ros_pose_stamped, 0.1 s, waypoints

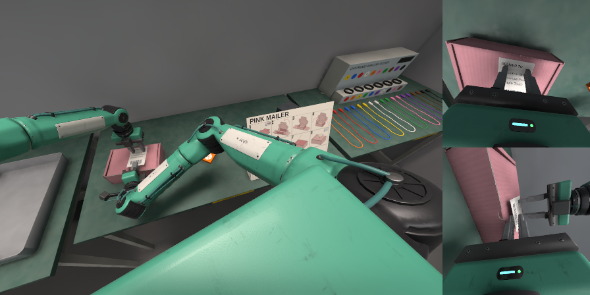R 617 121 92, 96 -13 -24, 24 -7 97, 10. L 708 95 90, -1 -1 -100, -30 -95 1, 37. Base. Head -29 52. Camera 122 -35 682, 54 -30 -78, -48 -88 0
right_pose: {position: {x: 0.6172, y: 0.1209, z: 0.0918}, orientation: {x: 0.604, y: 0.506, z: 0.414, w: 0.455}}
right_gripper: {position: 0.0096}
left_pose: {position: {x: 0.7083, y: 0.0955, z: 0.0902}, orientation: {x: 0.989, y: -0.151, z: -0.004, w: 0.005}}
left_gripper: {position: 0.0373}
base: {forward: 0.0000, left: 0.0000, turn_left: 0.000}
head: {pan: -0.501, tilt: 0.900}

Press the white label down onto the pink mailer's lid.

right_pose: {position: {x: 0.6172, y: 0.1205, z: 0.0942}, orientation: {x: 0.606, y: 0.506, z: 0.412, w: 0.456}}
right_gripper: {position: 0.0093}
left_pose: {position: {x: 0.7081, y: 0.0963, z: 0.0819}, orientation: {x: 0.988, y: -0.157, z: -0.007, w: 0.002}}
left_gripper: {position: 0.0375}
base: {forward: -0.0002, left: -0.0004, turn_left: 0.000}
head: {pan: -0.494, tilt: 0.900}
